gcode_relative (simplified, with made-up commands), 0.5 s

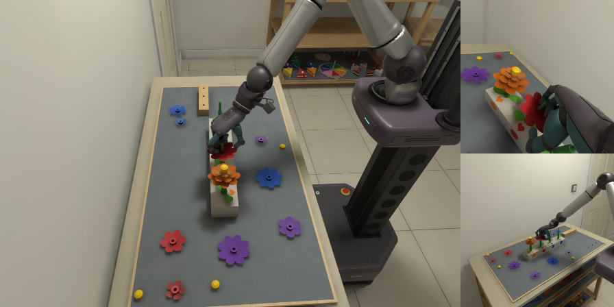R 602 141 135, 0 19 -98, 92 38 7, 33, tips 15 14 109, 16 79 108, 6 44 68, -10 41 60, -22 40 55. Base. Camera 646 812 819, -6 -69 -72, -100 6 2

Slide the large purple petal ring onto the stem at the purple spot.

G91 G1 X0.0 Y0.6 Z28.9 A0.0 B0.0 C0.0 S31.6
M100 (middle) 0.0 0.0 3.2
M100 (ring) 0.1 -0.8 3.3
M100 (little) -0.2 -0.1 1.4
